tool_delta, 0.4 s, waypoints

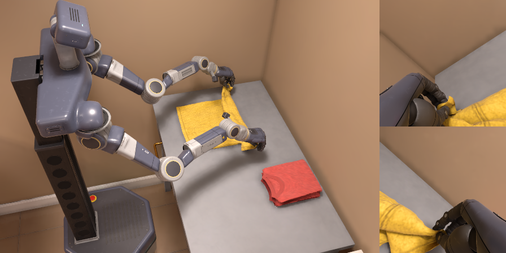R 298 1288 1101, 19 98 7, 91 -20 36, 0, tips 17 47 121, 27 55 126, 3 50 125, -12 47 122, -27 49 110. L 201 1289 1500, 19 98 7, -91 21 -36, 0, tips 16 -46 121, 20 -61 126, 5 -57 125, -13 -52 122, -27 -54 109. Base. Camera 2180, 0 73 68, 100 0 0

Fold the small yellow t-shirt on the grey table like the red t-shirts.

R497506534503500503500t501521489i492482491m501494497r500500500l500500500 L500493534497500500500t502480490i500518493m500508496r500499500l500500500 B500500500
